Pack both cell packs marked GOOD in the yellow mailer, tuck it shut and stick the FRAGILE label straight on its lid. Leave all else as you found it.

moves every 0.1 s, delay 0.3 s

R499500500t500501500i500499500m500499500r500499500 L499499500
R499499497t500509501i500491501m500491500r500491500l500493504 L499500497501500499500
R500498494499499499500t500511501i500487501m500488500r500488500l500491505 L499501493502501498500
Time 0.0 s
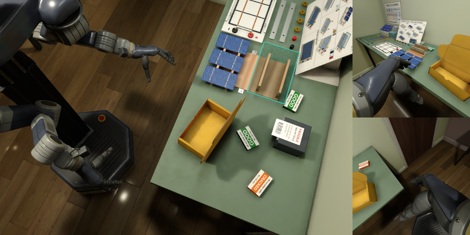C568 R448744304553572545523539411096t515488623i521606624m504606625r487607622l472604602e380747353 L485748400546577455419515443096t515512623i521394624m504394625r487393622l472396602e371736439

R501497487499497498500t500515501i500486501m500488500r500488500l501491504 L500502486504501497500
R502495480499495498500t500513500i500488500m500488500r500488500l501490504 L500504478505501495500
R503493472498494497500t500513500i500489500m500488500r500488500l500492503 L501506469508502493500
R504492465497493496500t500513500i500490500m500488500r500488500l500487502 L502507461510504492500
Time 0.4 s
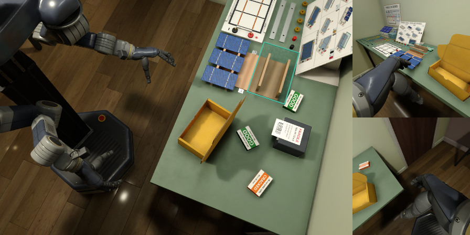C568 R448743301553572545525538411079t515499624i521593626m504595625r488595622l472596607e382747352 L485748397547577457419519445096t515512623i521394624m504394625r487393622l472396602e371738437

R505491460497492496500t500512500i500488500m500488500r500488500l500487500 L505506458511505491500e522520491
R505490457496491496500t500510500i500488500m500488500r500488500l500490499 L508503460512506491500e529522491
R506490456496491495500t500509500i500490500m500488500r500489500l500491499 L515497467512507494500e532523486
R506489456496491495500t500503500m500495500r500495500l500495500 L521492477511509497500e533522481
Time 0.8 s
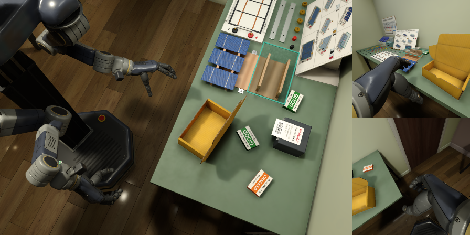C568 R450739286551571549537533413049t515515624i521579626m504580625r488580622l473581610e395743342 L487751381555577466420536453096t515512623i521394624m504394625r487393622l472396602e377745431

R505489456496491495500t500502500i500497500m500496500r500496500l500495500 L528486487510511500500e534521474
R505489457496491495500t500499500m500499500 L535480496510512503500
R505490458496491495500t500508498i500495499m500497499 L538477501509512505500
R505491460496492495500t500503500i500500499m500499500 L538476503508513505500
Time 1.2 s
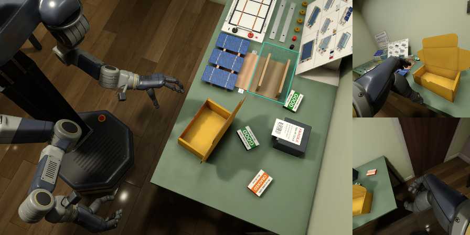C568 R453735266548570552552525418032t515522624i521569626m504570625r488570622l472572609e406735324 L497749370555579472417547471096t515512623i521394624m504394625r487393622l472396602e392755423

R504492465497493496500t500507499i500497499m500498499 L533478504507512504500
R502493472498494497500t500499501i500502501m500500501 L527481504506509503500
R501494481498496498500 L519486503505507503500
R501496488498498498500m500501500 L511491502503504502500
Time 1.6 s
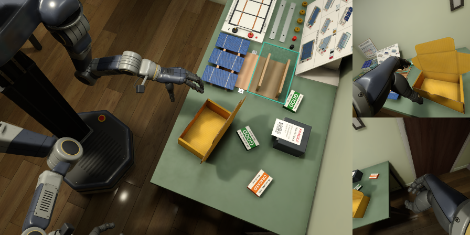C568 R456731248546570555564517425025t515527624i521567625m504568625r488569622l472571609e410728307 L513739371543586473410543493096t515512623i521394624m504394625r487393622l472396602e415761403

R500497494i500501500 L505495502501502500500
Rt500499500 L501498501
hold
L499499500
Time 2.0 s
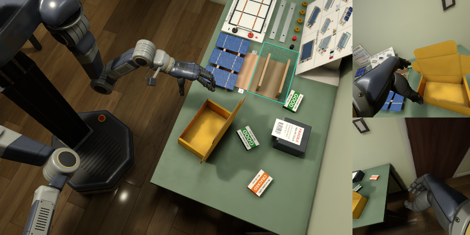C568 R457730242545570555568514428027t515526624i521568626m504568625r488569622l472571609e410725300 L520735372538589474408540502096t515512623i521394624m504394625r487393622l472396602e427760396

hold
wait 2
R498499501 L498499501
hold
hold
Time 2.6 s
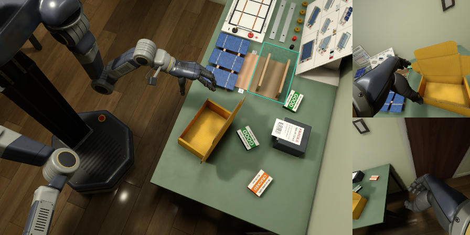C568 R457730242545570555567514427028t515525624i521568626m504568625r488569622l472571609e410725300 L520735372539589474409540502096t515512623i521394624m504394625r487393622l472396602e427760396

hold
B500502499
B501507497
B501515495
B502523493
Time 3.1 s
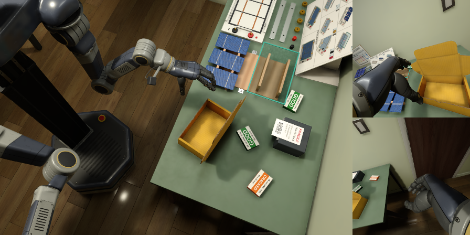C568 R457729242545570555567514427028t515525624i521568626m504568625r488569622l472571609e410725300 L520735372539589474409540502096t515512623i521394624m504394625r487393622l472396602e427760396

B502530490
B503536488
B504542486
B504547484
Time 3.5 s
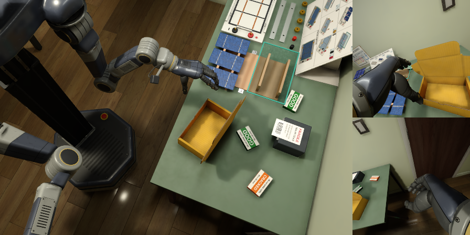C568 R459730245546570555566514426028t515525624i521568626m504568625r488569622l472571609e415725306 L524735374538589474409541504096t515512623i521394624m504394625r487393622l472396602e434760402

B504551482
B505556480
B506560479
B506563478
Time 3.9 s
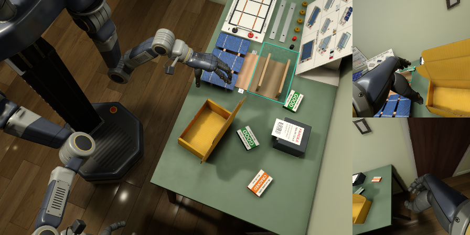C568 R467730256549570552562514423028t515525624i521568626m504568625r488569622l472571609e426725319 L538735382537589472409540508096t515512623i521394624m504394625r487393622l472396602e449760414

B506565478
B506566477
B506566477
B506566477
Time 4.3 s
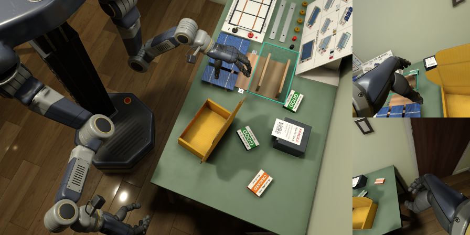C568 R478729269552570549557514419028t515525624i521568626m504568625r488569622l472571609e442725335 L557735390535589470410540514096t515512623i521394624m504394625r487393622l472396602e472760428

B506565478
B506563478
B506560479
B505557480
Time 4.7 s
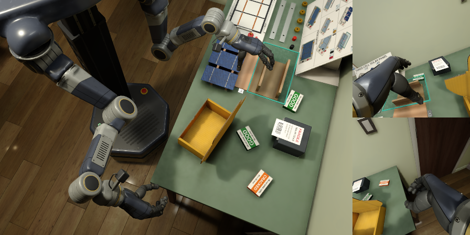C568 R491729283555570545551514415028t515525624i521568626m504568625r488569622l472571609e459725351 L579735398533589467411540520096t515512623i521394624m504394625r487393622l472396602e496760442

B504553482
B504548484
B504542486
B503536487
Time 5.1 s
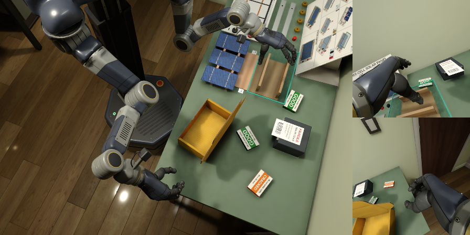C568 R504729294558570541546514412028t515525624i521568626m504568625r488569622l472571609e476725364 L599735403530589465412540526096t515512623i521394624m504394625r487393622l472396602e518760452

B503529489
B502523492
B501516495
B500509497
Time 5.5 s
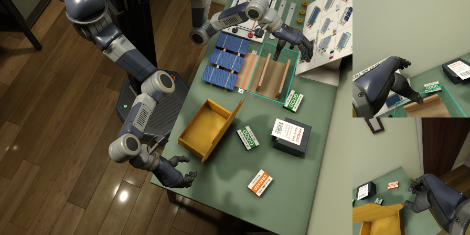C568 R512729302560570539542514410028t515525624i521568626m504568625r488569622l472571609e487725372 L612735406529589464413540530096t515512623i521394624m504394625r487393622l472396602e532760458

hold
hold
hold
hold
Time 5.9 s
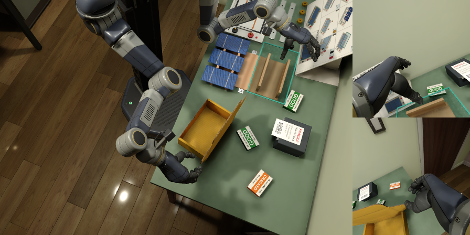C568 R515729304560570538540514410028t515525624i521568626m504568625r488569622l472571609e490725374 L617735407528589463414540531096t515512623i521394624m504394625r487393622l472396602e536760460

hold
L502500500500502500500
L503500497501504499500
L504501494503507498500
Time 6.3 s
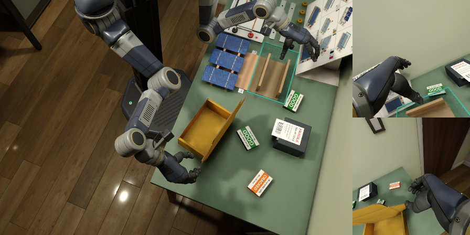C568 R515729304561570538540514410028t515525624i521568626m504568625r488569622l472571609e490725374 L616735407528589463414540531096t515512623i521394624m504394625r487393622l472396602e536760460

L506502491504510498500
L508504490504513498500
L507507491505515497500
L505510493505515496500
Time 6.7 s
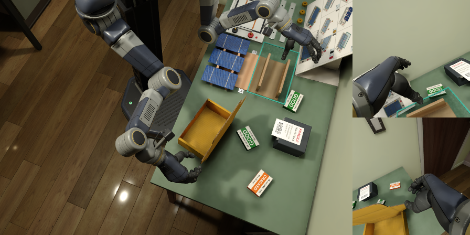C568 R515729304560570538541514410028t515525624i521568626m504568625r488569622l472571609e490725374 L618735405527589464418541540096t515512623i521394624m504394625r487393622l472396602e539759458

L504511494505516497500
L502511495506516497500
L502512495506516496500
L502512495506517497500
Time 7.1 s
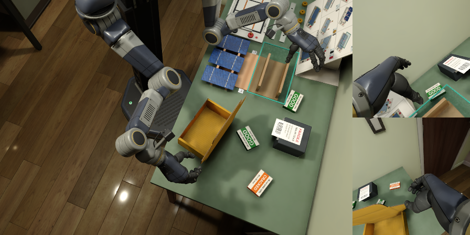C568 R515729304560570538541514410028t515525624i521568626m504568625r488569622l472571609e490725374 L621740401523591465431540560096t515512623i521394624m504394625r487393622l472396602e543758456

L501512495506516497500
L502512495505516497500
L502513495505516497500
L502512495506516496500
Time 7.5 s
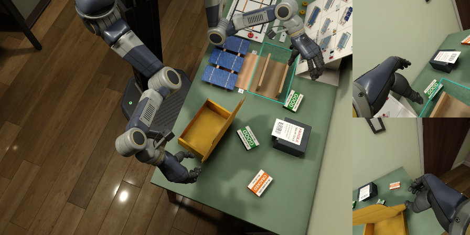C568 R515729304560570538540514410028t515525624i521568626m504568625r488569622l472571609e490725374 L622745398518593469451536579096t515512623i521394624m504394625r487393622l472396602e548756455

L503513495506516496500
L503513495506516497500
L503513495506516497500
L503513494506516497500
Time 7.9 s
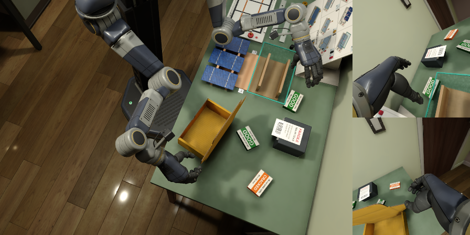C568 R515729304560570538540514410028t515525624i521568626m504568625r488569622l472571609e490725374 L624751396516595473474531592096t515512623i521394624m504394625r487393622l472396602e553754454

L504513494505516497500
L504513495505516497500
L503512495506516497500
L503512494506516496500
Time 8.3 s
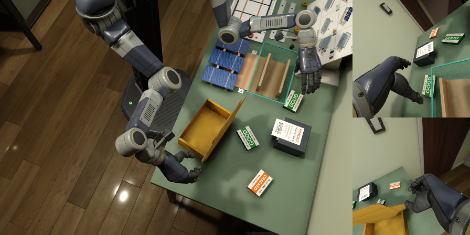C568 R515729304560570538540514410028t515525624i521568626m504568625r488569622l472571609e490725374 L625758393514597478500522598096t515512623i521394624m504394625r487393622l472396602e560751452

L503513494506516496500
L502513494506516497500
L502512495505516497500
L502511495504514497500
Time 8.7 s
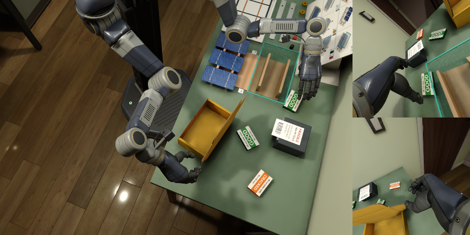C568 R515729304560570538540514410028t515525624i521568626m504568625r488569622l472571609e490725374 L627764391514598483526513596096t515512623i521394624m504394625r487393622l472396602e567746450

L502508496504511498500
L501505498503507498500
L500503499502504499500
L499501500501502500500
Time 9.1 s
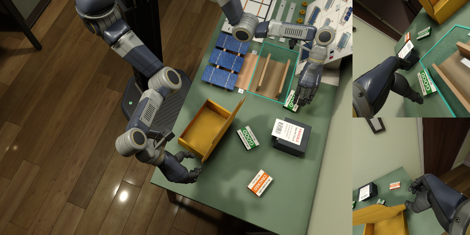C568 R515729304560570538540514410028t515525624i521568626m504568625r488569622l472571609e490725374 L629770388515598488547504588096t515512623i521394624m504394625r487393622l472396602e573741448

L499499500
hold
hold
hold
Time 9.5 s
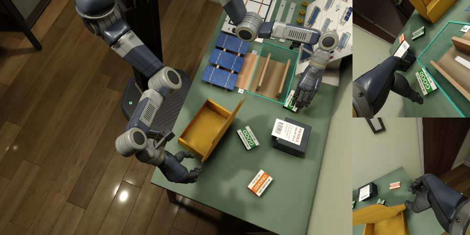C568 R515729304560570538540514410028t515525624i521568626m504568625r488569622l472571609e490725374 L629771388515598489552501585096t515512623i521394624m504394625r487393622l472396602e574740448

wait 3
L499503500
L499509500
L500517499500500499500
L500523499
L500526499
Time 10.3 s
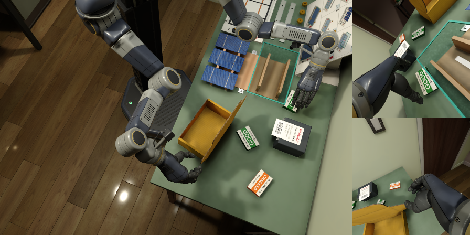C568 R515729304560570538541514410028t515525624i521568626m504568625r488569622l472571609e490725374 L630773387515598489552501585096t515512623i521394624m504394625r487393622l472396602e574740448

L500525500
L500520500
L500514500
L500508500
